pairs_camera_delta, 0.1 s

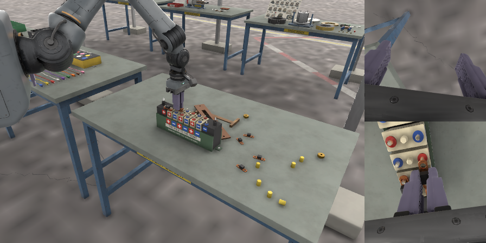R -17 -66 1103, 0 86 52, -62 40 -67, 12. L -771 -177 1269, -1 85 52, -91 21 -35, 94. Base. Camera 660, 1 -85 -52

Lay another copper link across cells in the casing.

R: position x=+4 y=+3 z=-1 grip=-12 | L: position x=+0 y=+0 z=+0 | base forward=+0 left=+0 turn_left=+0.0
